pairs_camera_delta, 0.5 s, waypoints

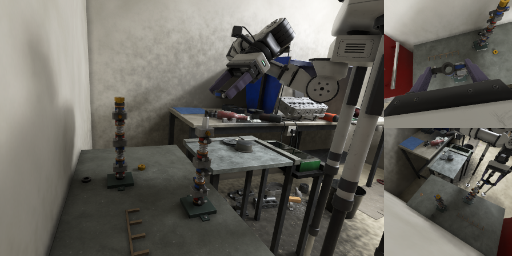R 78 -97 551, -71 70 -9, -37 -26 89, 79. Base. Camera 1167, 8 -97 -25

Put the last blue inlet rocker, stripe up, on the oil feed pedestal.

position x=+27 y=+38 z=-41 rotation rx=-0.1 ry=-0.2 rz=-0.1 grip=-10
